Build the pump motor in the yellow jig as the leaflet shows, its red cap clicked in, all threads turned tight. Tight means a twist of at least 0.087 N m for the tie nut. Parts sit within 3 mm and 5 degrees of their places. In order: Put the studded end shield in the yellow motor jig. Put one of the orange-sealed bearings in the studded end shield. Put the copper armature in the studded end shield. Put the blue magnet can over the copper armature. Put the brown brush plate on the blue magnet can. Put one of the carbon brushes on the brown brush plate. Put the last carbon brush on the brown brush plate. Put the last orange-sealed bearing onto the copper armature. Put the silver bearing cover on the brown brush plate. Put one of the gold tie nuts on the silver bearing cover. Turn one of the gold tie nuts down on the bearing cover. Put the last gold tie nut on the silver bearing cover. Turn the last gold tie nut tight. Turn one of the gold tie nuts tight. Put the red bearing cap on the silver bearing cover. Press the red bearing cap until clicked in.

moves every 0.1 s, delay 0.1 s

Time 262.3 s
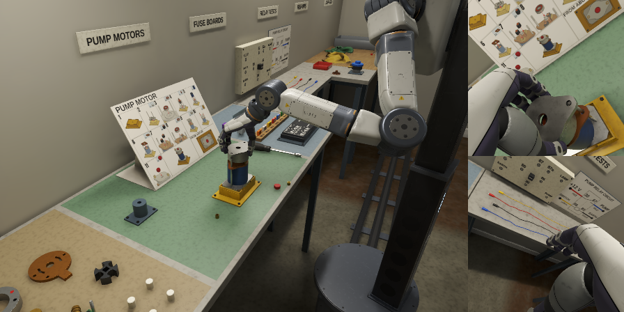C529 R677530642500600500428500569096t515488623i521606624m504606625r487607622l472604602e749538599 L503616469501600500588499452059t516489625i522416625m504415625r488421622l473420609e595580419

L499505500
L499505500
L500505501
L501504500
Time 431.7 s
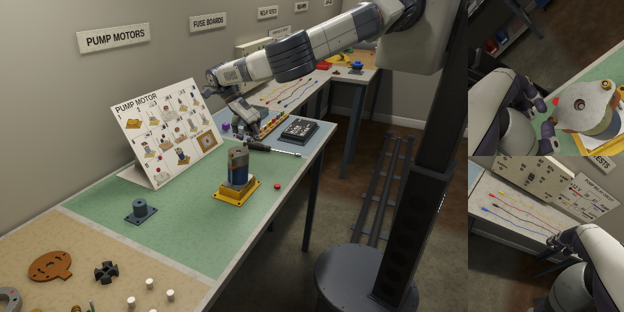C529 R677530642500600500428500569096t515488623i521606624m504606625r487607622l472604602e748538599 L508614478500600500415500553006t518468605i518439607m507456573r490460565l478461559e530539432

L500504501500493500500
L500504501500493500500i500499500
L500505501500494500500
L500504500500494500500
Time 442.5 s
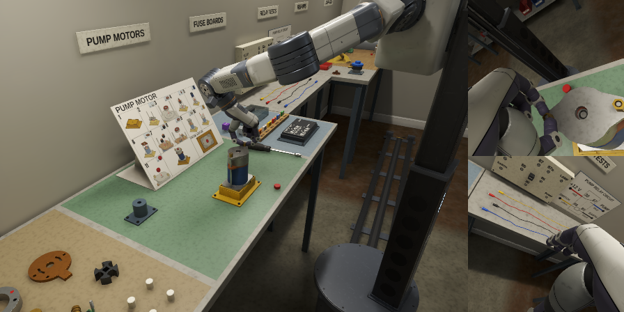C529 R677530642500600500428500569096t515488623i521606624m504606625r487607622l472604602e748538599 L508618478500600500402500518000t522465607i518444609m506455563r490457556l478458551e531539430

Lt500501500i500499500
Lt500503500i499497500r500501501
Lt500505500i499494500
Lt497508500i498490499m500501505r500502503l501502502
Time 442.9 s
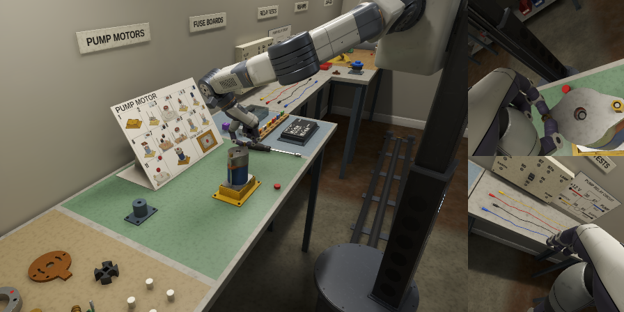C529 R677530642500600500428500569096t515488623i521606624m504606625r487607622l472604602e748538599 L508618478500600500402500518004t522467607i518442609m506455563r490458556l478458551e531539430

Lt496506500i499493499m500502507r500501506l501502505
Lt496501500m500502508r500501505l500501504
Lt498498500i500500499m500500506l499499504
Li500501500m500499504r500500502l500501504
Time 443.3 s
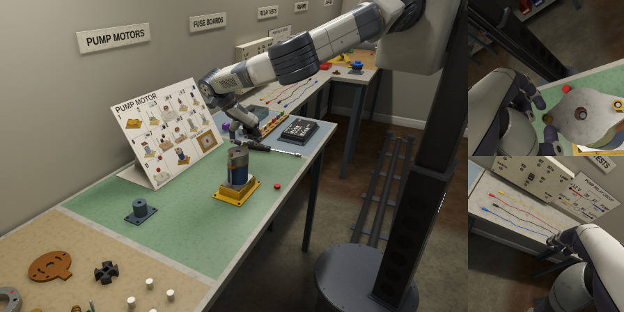C529 R677530642500600500428500569096t515488623i521606624m504606625r487607622l472604602e748538599 L508618478500600500402500518012t518473607i517434608m506458570r490460562l478460555e531539430

L500500500500498500500m500499503r500500502l501501504
L499499500500492500500r500500502
L499499500500483500500r500500502
L499500500500472500500r500500502l500500501
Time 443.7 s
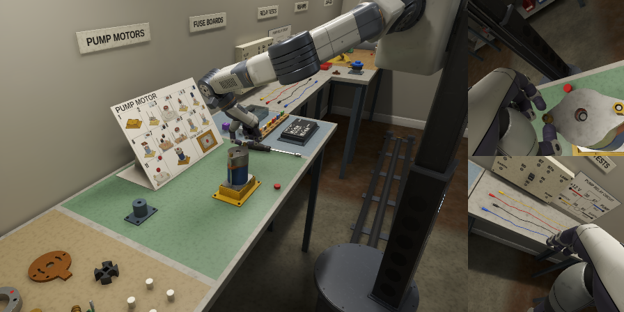C529 R677530642500600500428500569096t515488623i521606624m504606625r487607622l472604602e748538599 L508618478500600500401500512010t518471607i517435608m506457574r490460564l479461559e531539430

L500501500501463500500
L499500499501458500500
L498499500500456500500
L498499500500456500500
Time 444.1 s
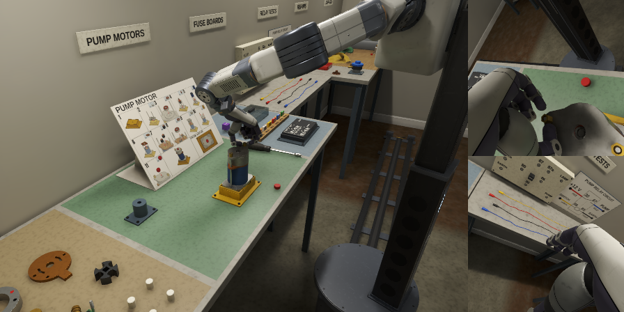C529 R677530642500600500428500569096t515488623i521606624m504606625r487607622l472604602e748538599 L508618478500600500406500466010t518471607i517435608m506457574r490460566l479461560e534534425

L499500500500458500500
L499501499501465500500
L500501499501475500500
L499500500501486501500
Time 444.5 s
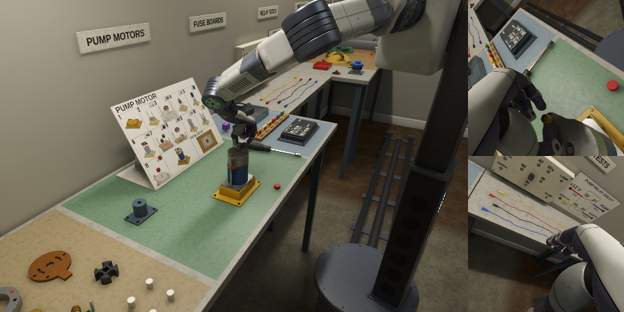C529 R677530642500600500428500569096t515488623i521606624m504606625r487607622l472604602e748538599 L507618478500600500435500424010t518471607i517435608m506457574r490460566l479461560e537524419

L500500500
hold
hold
hold
L500492500t499501500i500499500
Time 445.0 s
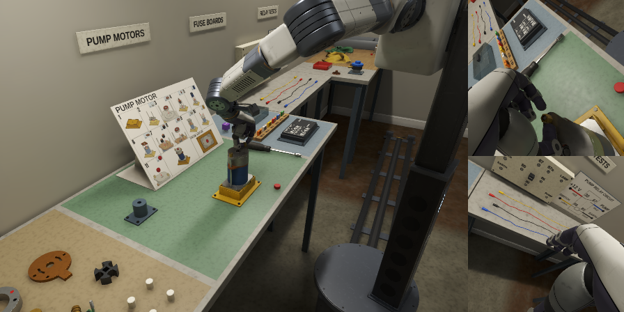C529 R677530642500600500428500569096t515488623i521606624m504606625r487607622l472604602e748538599 L507618478500600500441500419010t518471607i517435608m506457574r490460566l479461560e537521418

L500484500
L500479500
L501482500
L500489500
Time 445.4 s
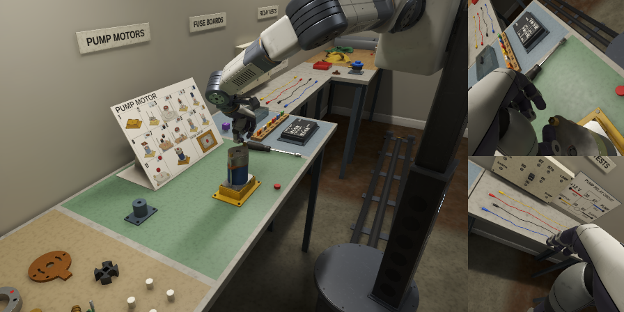C529 R677530642500600500428500569096t515488623i521606624m504606625r487607622l472604602e748538599 L507613478499600500441500419012t517472607i517434608m506457574r490460566l479461560e538517417

hold
hold
hold
L512500497500498500500t499507501i499493500
L525500494500495500500
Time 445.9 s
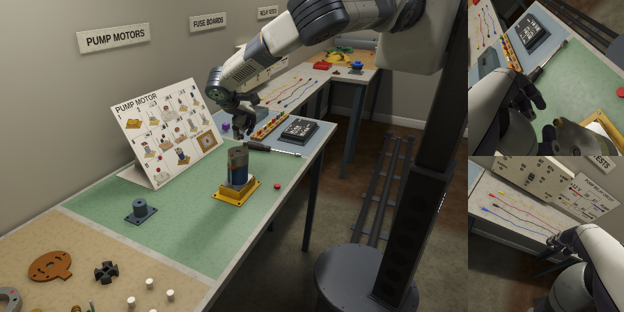C529 R677530642500600500428500569096t515488623i521606624m504606625r487607622l472604602e748538599 L507611478500600501441500419012t517472607i517434608m506457574r490460566l479461560e538515417

L541503490500491499500e511467493
L547509489500489500500t500502499e512471493
L545523489500487500500
L536536491500487500500
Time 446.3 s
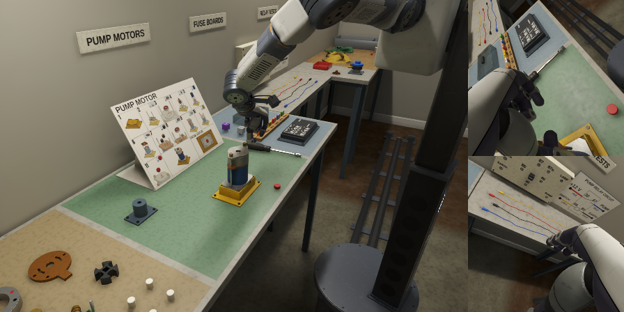C529 R677530642500600500428500569096t515488623i521606624m504606625r487607622l472604602e748538599 L520612475500600500449500414022t516478607i517427608m506457574r490460566l479461560e542505415

L526548493500487499500
L519553495500488499500
L514555497500489500500
L513552497500490501500
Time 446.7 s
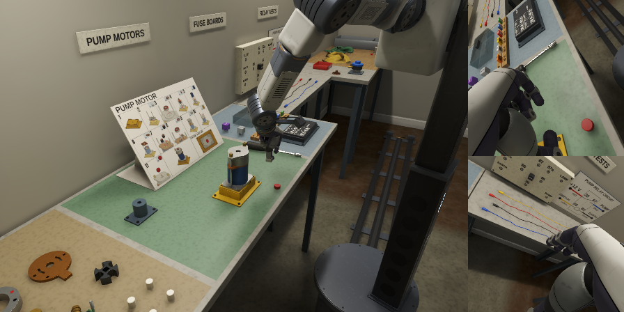C529 R677530642500600500428500569096t515488623i521606624m504606625r487607622l472604602e748538599 L531628472500600500464500407022t517478606i516427608m506457574r490460566l479461560e541511415

L510543498500493501500
L505531499
L501517500
L500507500
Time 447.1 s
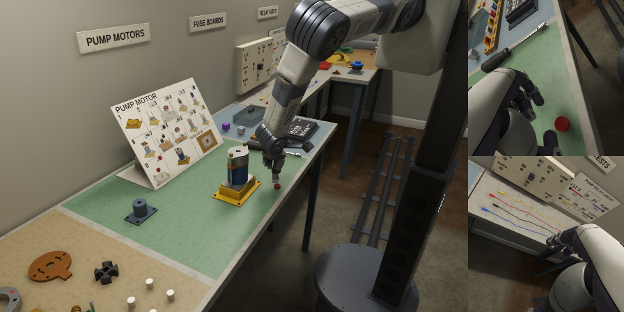C529 R677530642500600500428500569096t515488623i521606624m504606625r487607622l472604602e748538599 L535645471500600500473500404022t517478606i516427608m506457574r490460566l479461560e539523417

hold
hold
hold
hold
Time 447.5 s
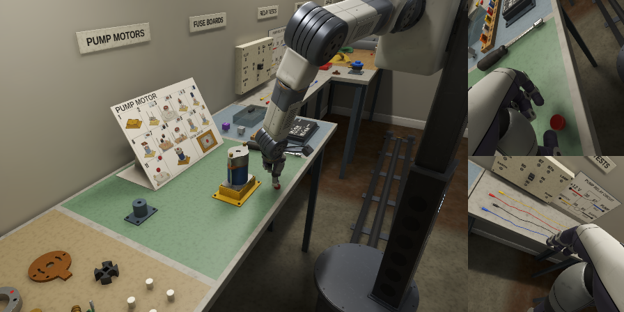C529 R677530642500600500428500569096t515488623i521606624m504606625r487607622l472604602e748538599 L535647471500600500473500404022t517478606i516427608m506457574r490460566l479461560e539525417

L499508500
L499516500
L500521500
L500519501
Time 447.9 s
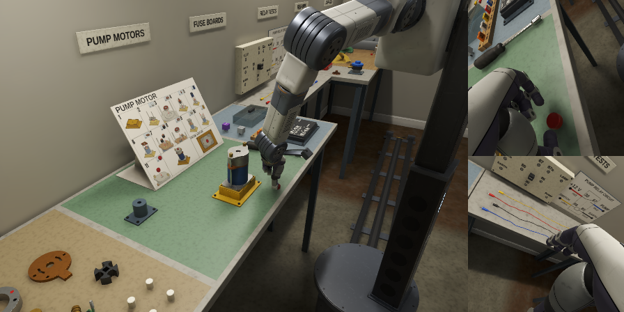C529 R677530642500600500428500569096t515488623i521606624m504606625r487607622l472604602e748538599 L534650471500600500473500404022t517478606i516427608m506457574r490460566l479461560e538527418

L500512500
hold
L501501500
hold
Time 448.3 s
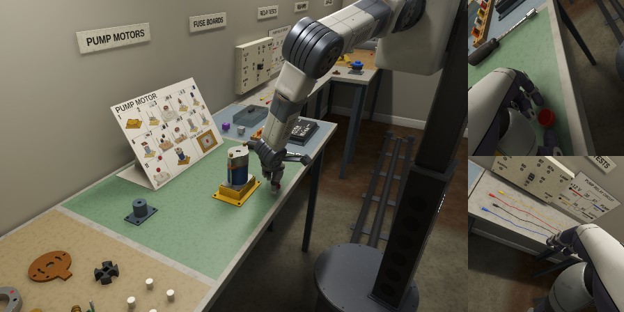C529 R677530642500600500428500569096t515488623i521606624m504606625r487607622l472604602e748538599 L534654471500600500473500404022t517478606i516427608m506457574r490460566l479461560e538532419

hold
hold
Lt501495500i501506499
hold
Li501505500
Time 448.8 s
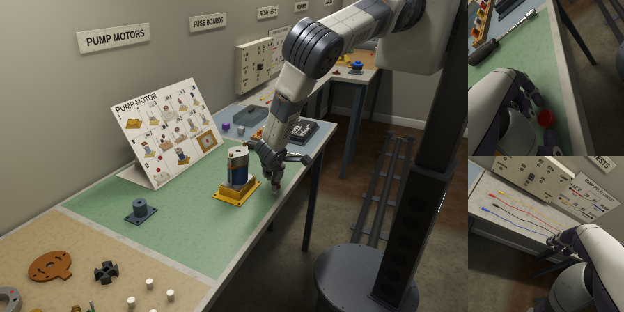C529 R677530642500600500428500569096t515488623i521606624m504606625r487607622l472604602e748538599 L535654471500600500473500404019t517477606i517430608m506457574r490460566l479461560e538532419

Lt500498500i500505500
Li500505500
Lt500499500i501505500
Lt500497500i500505500
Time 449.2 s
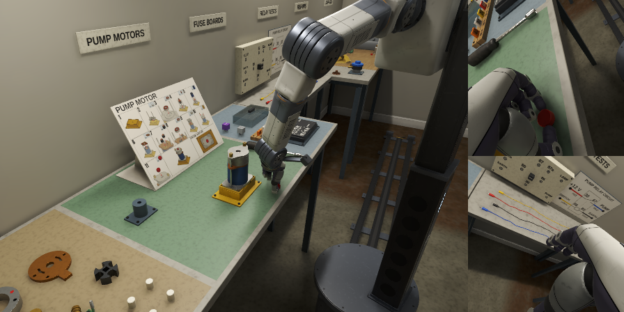C529 R677530642500600500428500569096t515488623i521606624m504606625r487607622l472604602e748538599 L535654471500600500473500404012t517473606i518436608m506457574r490460566l479461560e538532419

Lt500496500i500505500
Lt500499499i500501499
Lt500496498i501504497m500500498r500500498l500500498
Lt501492496i502508495m500500497r500500497l501500497
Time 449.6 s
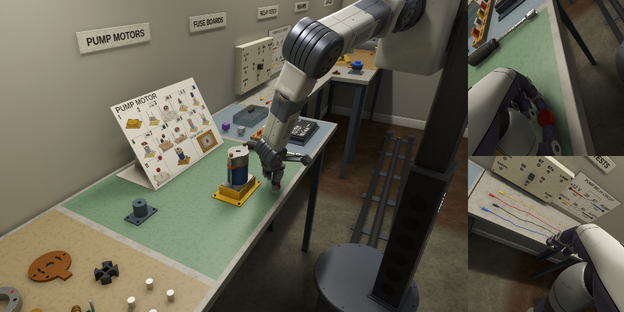C529 R677530642500600500428500569096t515488623i521606624m504606625r487607622l472604602e748538599 L535654471500600500473500404010t517472607i518438608m506457574r490460566l479461560e538532419

Lm500500497
L500499500t501491497i502510496m500500497r500500497l501499497
L500496500m500500497r500500497
L500491500m500500497l500500498
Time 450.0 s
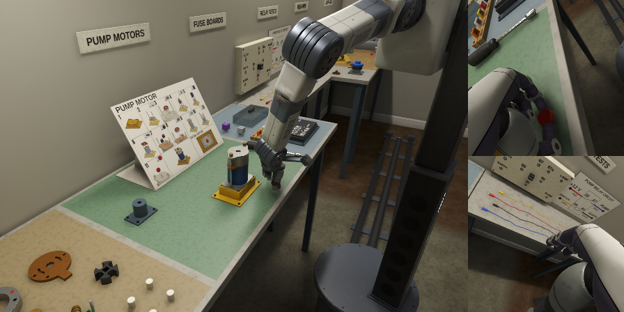C529 R677530642500600500428500569096t515488623i521606624m504606625r487607622l472604602e748538599 L535654471500600500473500404008t518470606i519438608m506456570r490460562l479460556e538532419

L500487500m500500497r500500497l500500498
L499485500
L500489500m500500497r500499497l500499498
hold
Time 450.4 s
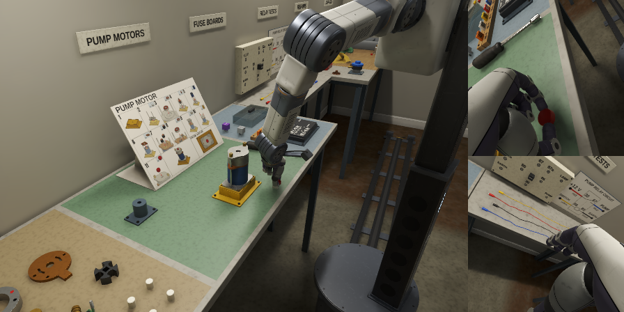C529 R677530642500600500428500569096t515488623i521606624m504606625r487607622l472604602e748538599 L534649471500600500473500404008t518470607i519438608m506456567r490460559l479460554e538528418

L500499500i501511494m500500497l500499498
hold
Lm500499498r499499499
L498493500500498499500
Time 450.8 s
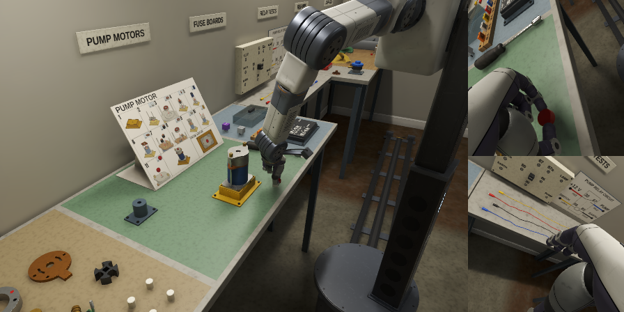C529 R677530642500600500428500569096t515488623i521606624m504606625r487607622l472604602e748538599 L534649471500600500473500404008t518470607i518438608m506456564r490459557l478459552e538527418

L496481500500495499500
L493466499500492500500t500492496r500499499l500499499
L490453499500489500500
L488445499500487500500
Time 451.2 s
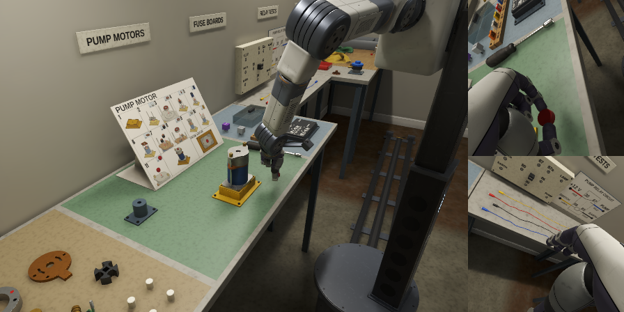C529 R677530642500600500428500569096t515488623i521606624m504606625r487607622l472604602e748538599 L533641471500600500480500402009t518470607i518438608m506455563r490458556l478458551e539521416

L487442499500486500500
L485445498500486500500
L479447498500485500500
L468458497500484500500
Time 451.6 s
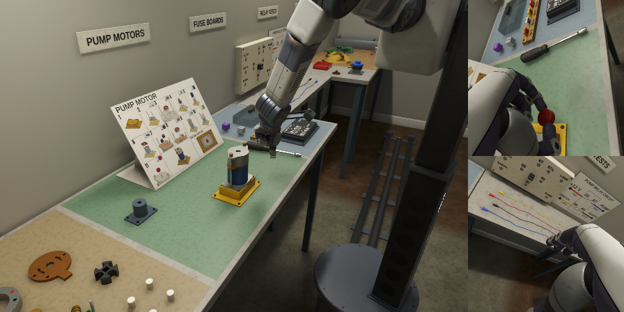C529 R677530642500600500428500569096t515488623i521606624m504606625r487607622l472604602e748538599 L527619471500600500498500400009t518470607i518438608m506455563r490458556l478458551e543502414

L456474496500485500500
L446490495500486500500
L443500494501486500500
L454509495501489500500
